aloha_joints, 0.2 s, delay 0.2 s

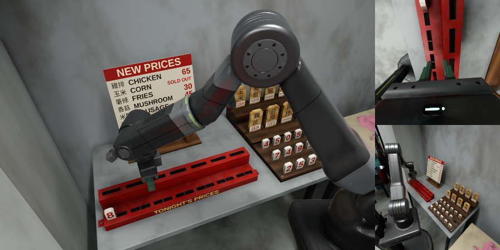R joints -82 50 72 0 58 -29, 201 563 78, 0 0 -100, 93 36 0, 28. Torso joints 490. Base. Camera -294 399 685, 79 5 -61, 3 -100 -5
[-1.436, 0.869, 1.263, 0.003, 1.007, -0.501, 0.26, 0.490, 0.000, 0.000, 0.000]

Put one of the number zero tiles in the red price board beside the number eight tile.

[-1.316, 0.752, 1.506, 0.000, 0.885, -0.621, 0.26, 0.490, 0.000, 0.000, 0.000]
